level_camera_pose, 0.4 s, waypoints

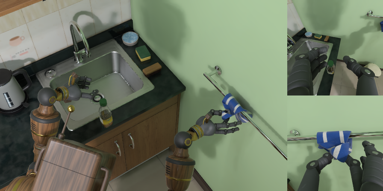R 314 1395 956, 81 6 58, 58 0 -81, 0, tips 0 -8 146, 23 78 145, 0 8 149, -23 77 145. L -273 1346 1079, 65 50 58, 67 0 -75, 42, tips 0 31 145, 23 -29 146, 0 -29 147, -23 -29 147. Camera 1884, -2 79 61, 100 3 0
R578849489581506558558500419000t500500500i500500500m500500500r500500500 L432836520565550558567500425042t500500500i500500500m500500500r500500500

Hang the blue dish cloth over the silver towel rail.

R579850489581505558558500419000t500531481i500501500m500455466 L432836520565550558567500425043m500499500r500499500
